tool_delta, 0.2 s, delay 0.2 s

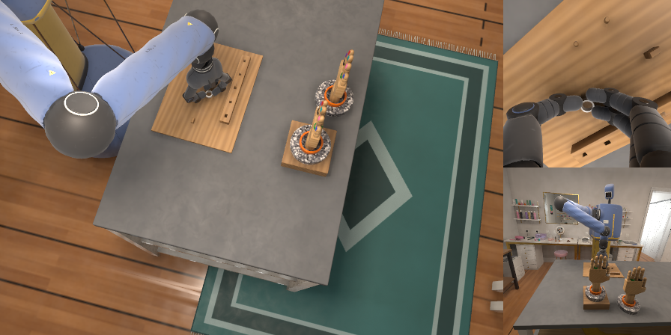R -120 1317 647, 0 100 0, 82 0 58, 9, tips 0 -18 158, 15 7 159, -15 18 159. Base. Camera 2147, 1 96 29, 100 -1 0

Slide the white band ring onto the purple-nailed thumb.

R502529454500500504497t500502499i500500500m500497499 B500500500
